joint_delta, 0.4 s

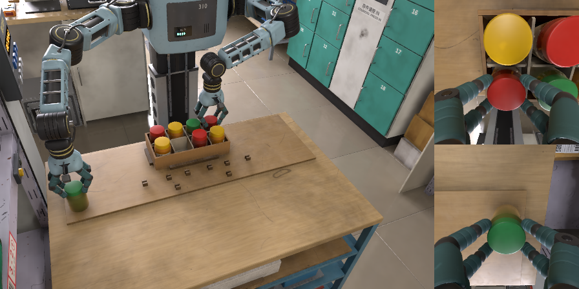R joints 92 58 -112 49 -76 75 -97, 527 -538 93, 0 0 -100, -6 -100 0, 38, tips 19 -27 131, 19 27 131, -19 27 131, -19 -26 131. L joints 96 8 -109 97 -85 72 -6, 385 -41 97, -1 1 -100, -6 -100 -1, 33, tips 19 24 130, 19 -25 131, -19 -25 131, -19 24 131. Torso joints 753. Base. Camera 1296 -497 855, -67 36 -65, 43 90 5

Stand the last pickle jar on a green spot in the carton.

R501501500503499500502484t500508498i500486496m500487497r500514496 L530513523512530525493524t499513500i500487500m500487500r500513500 B500500500
